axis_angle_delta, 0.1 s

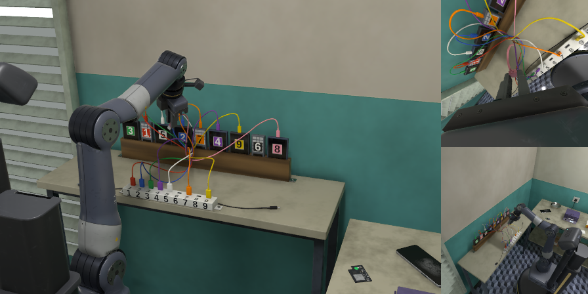R 513 -11 1098, 37 24 -90, -50 -77 -41, 15. Base. Camera -868 -686 1639, 87 32 -38, 34 -94 -2

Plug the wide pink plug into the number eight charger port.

position: -1.5 -2.9 -1.4; rotation: -0.71 -0.53 0.47 8.5; gripper: 0.0
base: 0.0 0.0 0.0
